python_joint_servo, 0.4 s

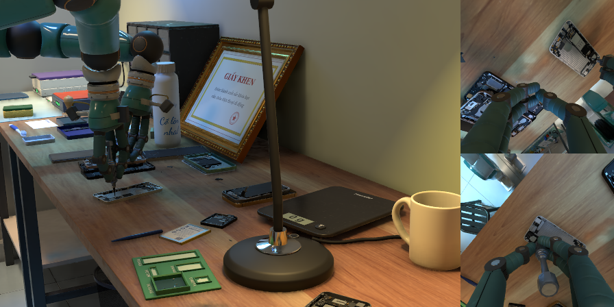R joints 128 51 -107 104 101 -63 26, 486 -83 56, 1 0 -100, 67 75 0, 3, tips 0 -9 145, 12 9 146, -12 13 145. L joints 107 35 -73 60 -77 93 -90, 562 49 56, -29 -12 -95, -70 -65 29, 0, tips 0 6 145, 12 -4 146, -12 -3 146. Torso joints 380. Base. Camera 172 -1256 391, 43 87 -25, 90 -45 -2
right.servo_j([2.234, 0.893, -1.860, 1.823, 1.766, -1.106, 0.462])
right.gripper.move(0.003)
right.move_thumb(0.000, -0.009, 0.145)
right.move_index(0.012, 0.009, 0.146)
right.move_middle(-0.012, 0.013, 0.145)
left.servo_j([1.866, 0.614, -1.276, 1.045, -1.347, 1.619, -1.576])
left.gripper.move(0.000)
left.move_thumb(0.000, 0.006, 0.145)
left.move_index(0.012, -0.004, 0.146)
left.move_middle(-0.012, -0.003, 0.146)
torso.move(0.380)
base.move(0.000, 0.000, 0.000)

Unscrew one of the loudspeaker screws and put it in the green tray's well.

right.servo_j([2.183, 0.907, -1.812, 1.824, 1.732, -1.137, -0.374])
right.gripper.move(0.000)
right.move_thumb(0.000, 0.011, 0.135)
right.move_index(0.012, -0.001, 0.142)
right.move_middle(-0.012, -0.009, 0.135)
left.servo_j([1.862, 0.610, -1.277, 1.038, -1.347, 1.617, -1.581])
left.move_thumb(0.000, 0.004, 0.144)
left.move_index(0.012, -0.002, 0.145)
left.move_middle(-0.012, -0.002, 0.146)
torso.move(0.382)
